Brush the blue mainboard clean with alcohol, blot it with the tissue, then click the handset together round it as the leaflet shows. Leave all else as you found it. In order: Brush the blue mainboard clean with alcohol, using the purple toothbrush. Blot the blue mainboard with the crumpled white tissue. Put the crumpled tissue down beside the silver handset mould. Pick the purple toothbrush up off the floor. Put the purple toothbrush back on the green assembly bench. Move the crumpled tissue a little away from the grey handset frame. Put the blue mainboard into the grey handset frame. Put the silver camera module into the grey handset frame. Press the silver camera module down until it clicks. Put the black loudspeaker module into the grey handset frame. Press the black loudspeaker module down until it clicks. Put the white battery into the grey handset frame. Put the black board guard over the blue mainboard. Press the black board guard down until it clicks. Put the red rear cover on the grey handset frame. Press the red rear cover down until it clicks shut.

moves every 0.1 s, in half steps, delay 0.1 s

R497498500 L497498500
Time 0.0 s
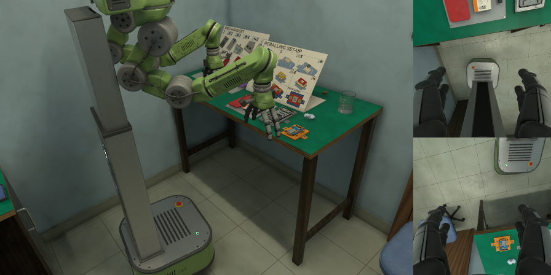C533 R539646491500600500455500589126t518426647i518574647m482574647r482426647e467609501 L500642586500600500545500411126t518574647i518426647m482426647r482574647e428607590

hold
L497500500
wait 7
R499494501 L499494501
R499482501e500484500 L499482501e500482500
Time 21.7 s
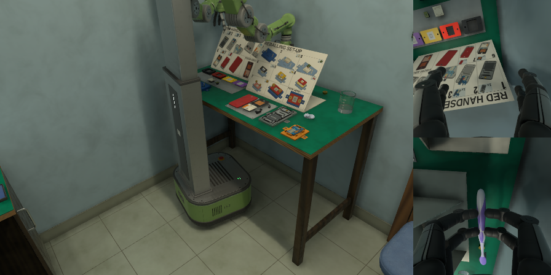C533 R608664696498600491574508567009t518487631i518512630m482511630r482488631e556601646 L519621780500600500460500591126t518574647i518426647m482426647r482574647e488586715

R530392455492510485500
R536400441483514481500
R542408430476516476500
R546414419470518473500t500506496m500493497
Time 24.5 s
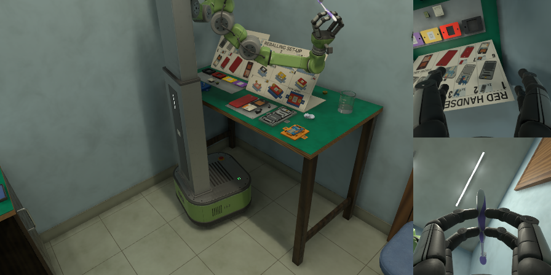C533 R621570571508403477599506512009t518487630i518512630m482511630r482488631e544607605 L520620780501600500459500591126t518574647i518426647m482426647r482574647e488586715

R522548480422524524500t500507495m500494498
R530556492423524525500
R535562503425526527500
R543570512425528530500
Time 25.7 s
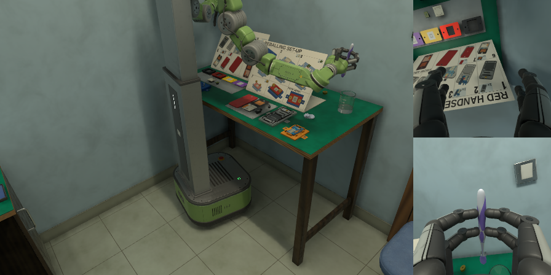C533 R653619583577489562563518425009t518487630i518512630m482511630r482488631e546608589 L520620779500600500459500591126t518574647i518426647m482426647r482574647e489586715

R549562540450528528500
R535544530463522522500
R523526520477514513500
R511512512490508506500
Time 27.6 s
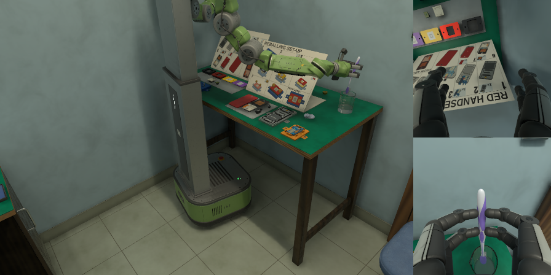C533 R666638591587524544545501411009t518487630i518512630m482511630r482488631e544610598 L520620779500600500459500591126t518574647i518426647m482426647r482574647e488586715

R500582500
R497576500
R497562500
R497542500499500501500
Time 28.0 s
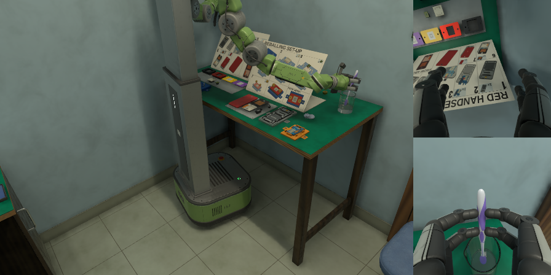C533 R667656591587524544545501411009t518487630i518512630m482511630r482488631e548611595 L520620779500600500460500591126t518574647i518426647m482426647r482574647e488586715

R497524500
hold
R497502500
hold
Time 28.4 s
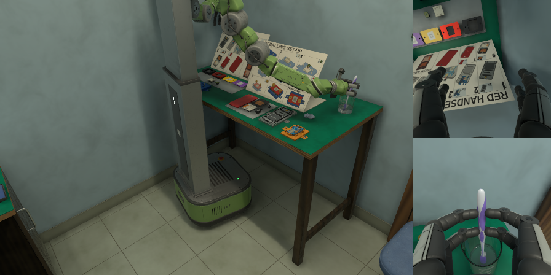C533 R667660591586524544545501411009t518487630i518512630m482511630r482488631e550611594 L520620779500600500460500591126t518574647i518426647m482426647r482574647e488586715

hold
hold
hold
hold
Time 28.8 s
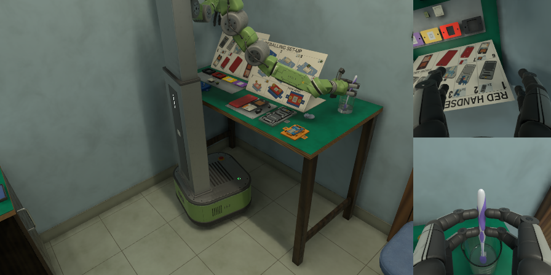C533 R667660591586524544545500411009t518487630i518512630m482511630r482488631e551611594 L520620779500600500460500591126t518574647i518426647m482426647r482574647e488586715

R499500499
hold
hold
hold
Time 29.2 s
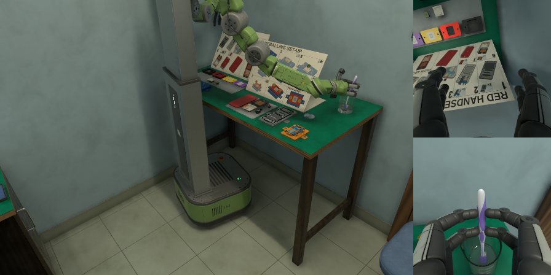C533 R667661591586524544545501411009t518487630i518512630m482511630r482488631e551611594 L520620779500600500460500591126t518574647i518426647m482426647r482574647e488586715

R497484500
R497466500
R497444500
R497424500
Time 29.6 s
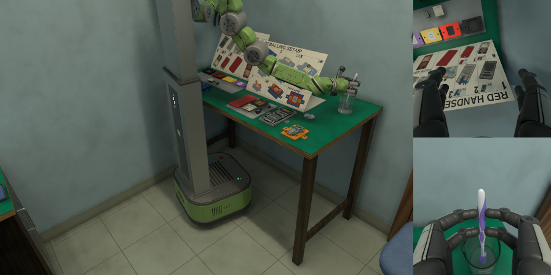C533 R667656591586525544545500411009t518487630i518512630m482511630r482488631e549611595 L520620779500600500460500591126t518574647i518426647m482426647r482574647e488586715

R497412500500500497500
R492410497502500493500
R477416480505500482500
R460424464510498467500
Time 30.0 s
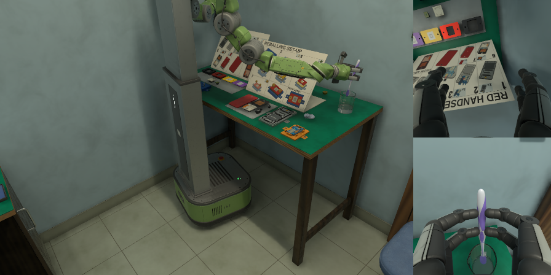C533 R666639590587522544545500411009t518487630i518512630m482511630r482488631e544610597 L520620780500600500459500591126t518574647i518426647m482426647r482574647e488586715

R439436444516500448500
R425444430521504433500
R418448420521514425500
R416450417520522420500
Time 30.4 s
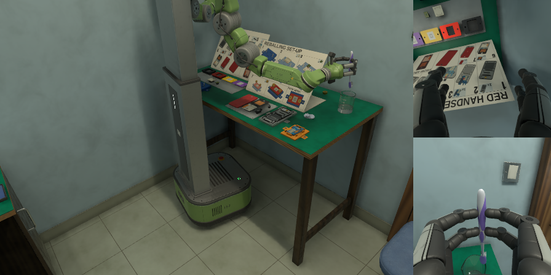C533 R653624578589483543542493410009t518487630i518512630m482511630r482488631e539613596 L520620779500600500460500591126t518574647i518426647m482426647r482574647e488586715

R418452420520532420500
R421456423521540425500e512516489
R422462427523548429500e517510493
R426468432527554434500
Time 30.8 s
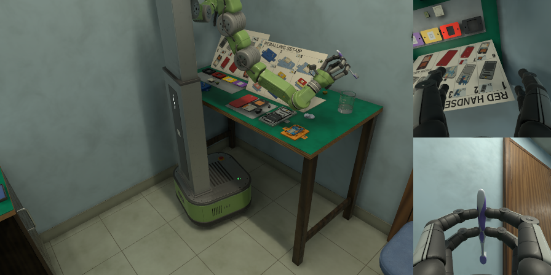C533 R636614562573434518515490402009t518487630i518512630m482511630r482488631e539616594 L520621779500600500460500591126t518574647i518426647m482426647r482574647e489586715

R429472435529560439500
R433480439532562445500
R437488444537566451500
R441494446541566456500
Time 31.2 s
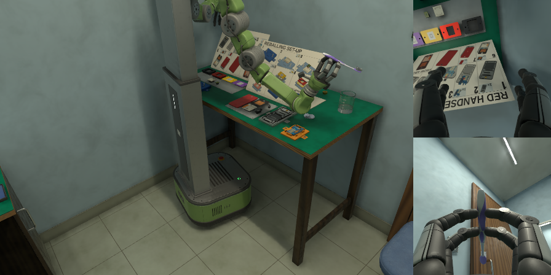C533 R621608548539411478474512404009t518487630i518512630m482511630r482488631e544616594 L520620779500600500460500591126t518574647i518426647m482426647r482574647e489586715

R443500451546566462500
R445504453550566466500
R447514459555562472500
R448518460561560475500
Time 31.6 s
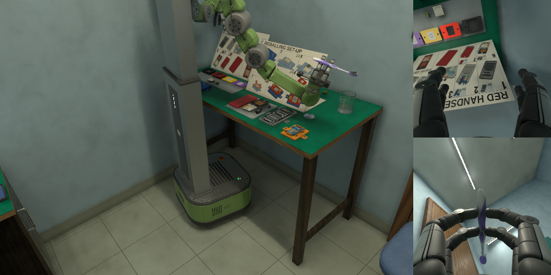C533 R610608538503416445446545429009t518487630i518512630m482511630r482488631e551615597 L520620779500600500460500591126t518574647i518426647m482426647r482574647e489586715

R451526463566556478500
R454532466569552481500
R456542469573546483500
R458546471576538483500
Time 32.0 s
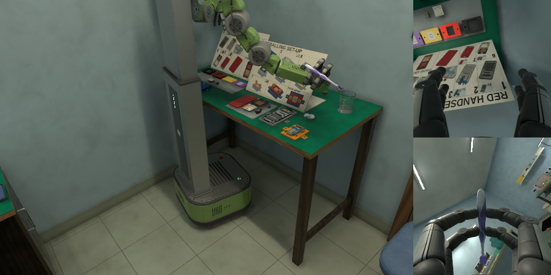C533 R598615529460455420438577488009t518487630i518512630m482511630r482488631e554613599 L520620779500600500460500591126t518574647i518426647m482426647r482574647e488586715

R459552475579530483500
R459556478582524483500t500506496r500510493
R457562479583518482500
R457568482583510479500
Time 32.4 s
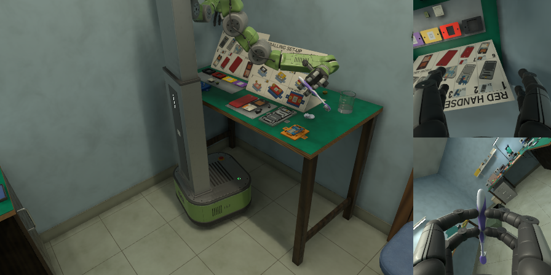C533 R590626524442501419448576538009t518487630i518512630m482511630r482488631e554611598 L520620779500600500460500591126t518574647i518426647m482426647r482574647e488586715

R457574485582500478500
R457580488581494474500
R457586490578488471500
R457590490576480465500
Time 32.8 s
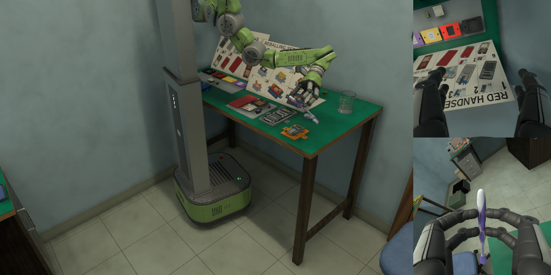C533 R580645521447560440459544580009t518487630i518512630m482511630r482488631e547612596 L520620779500600500460500591126t518574647i518426647m482426647r482574647e488586715

R456592493570474459500
R456594496565468456500
R456592499557466452500
R460584501548468452500
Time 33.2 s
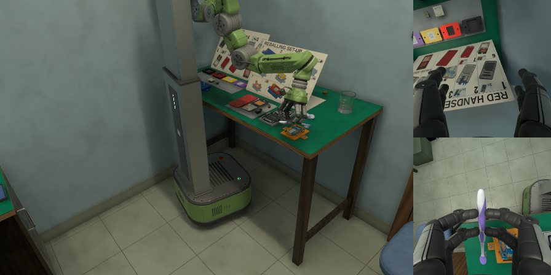C533 R572666520478593472450514585009t518487630i518512630m482511630r482488631e536615595 L520620779500600500460500591126t518574647i518426647m482426647r482574647e489586715

R469564501535474461500
R479542500523482472500
R489522502511490485500
hold
